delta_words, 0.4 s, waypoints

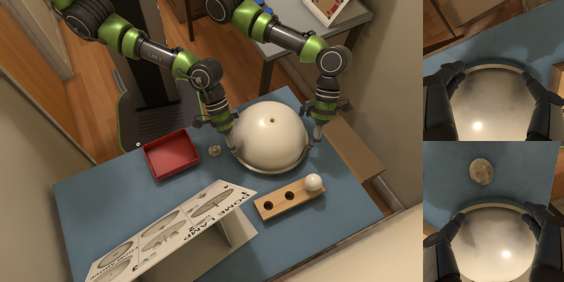R 19 816 441, 23 97 3, -18 1 98, 99, tips 0 -59 146, 12 58 147, -12 58 147. L 255 815 460, -11 99 0, -2 0 -100, 98, tips 0 58 146, 12 -57 147, -12 -57 147. Base. Camera 868, -5 89 46, 100 5 0

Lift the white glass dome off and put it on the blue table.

R right 12 down 13 away 1 tipaway 0 open 1t500499500i500500500m500500500 L left 13 down 13 near 1 tipaway 0 open 1t500500500i500500500m500500500 B500500500
